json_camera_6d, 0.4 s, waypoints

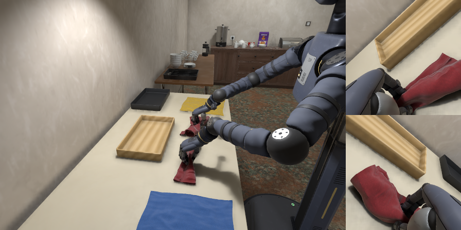R 150 63 1207, 0 90 44, -96 -12 24, 7, tips 15 32 125, 21 55 126, 4 55 125, -13 50 122, -27 51 109. L 74 201 925, 0 90 44, 97 11 -23, 5, tips 15 -34 125, 21 -54 125, 4 -55 125, -13 -51 122, -28 -51 109. Base. Camera 1409, -1 -90 -44
{"right": {"position": [0.150, 0.063, 1.207], "rotation": [-0.272, 0.427, -0.862, -0.962, -0.119, 0.244], "gripper": 0.007, "thumb": [0.015, 0.032, 0.125], "index": [0.021, 0.055, 0.126], "middle": [0.004, 0.055, 0.125], "ring": [-0.013, 0.050, 0.122], "little": [-0.027, 0.051, 0.109]}, "left": {"position": [0.074, 0.201, 0.925], "rotation": [0.255, -0.425, 0.868, 0.967, 0.110, -0.230], "gripper": 0.005, "thumb": [0.015, -0.034, 0.125], "index": [0.021, -0.054, 0.125], "middle": [0.004, -0.055, 0.125], "ring": [-0.013, -0.051, 0.122], "little": [-0.028, -0.051, 0.109]}, "base": [0.000, 0.000, 0.000]}

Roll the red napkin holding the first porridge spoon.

{"right": {"position": [0.150, 0.060, 1.206], "rotation": [-0.272, 0.427, -0.862, -0.962, -0.118, 0.245], "gripper": 0.004, "thumb": [0.015, 0.035, 0.124], "index": [0.021, 0.053, 0.125], "middle": [0.004, 0.055, 0.125], "ring": [-0.013, 0.049, 0.122], "little": [-0.027, 0.050, 0.109]}, "left": {"position": [0.073, 0.200, 0.924], "rotation": [0.253, -0.426, 0.869, 0.967, 0.109, -0.229], "gripper": 0.003, "thumb": [0.015, -0.037, 0.124], "index": [0.020, -0.054, 0.125], "middle": [0.004, -0.056, 0.125], "ring": [-0.013, -0.049, 0.121], "little": [-0.028, -0.051, 0.109]}, "base": [0.000, 0.000, 0.000]}
